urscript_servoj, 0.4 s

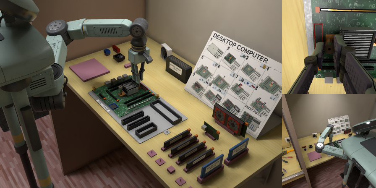R joints -62 101 77 112 74 98 37, 664 37 927, -1 0 -100, -100 -1 1, 16. Torso joints 619. Base. Camera -71 -976 1761, 48 65 -60, 80 -59 0
servoj([-1.0889, 1.7693, 1.3458, 1.9499, 1.2899, 1.7063, 0.6536])
rq_move(222)
set_torso([0.619])
set_base([0.000, 0.000, 0.0000])

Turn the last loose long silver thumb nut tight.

servoj([-1.0857, 1.7721, 1.3464, 1.9545, 1.2947, 1.7133, 1.6171])
rq_move(231)
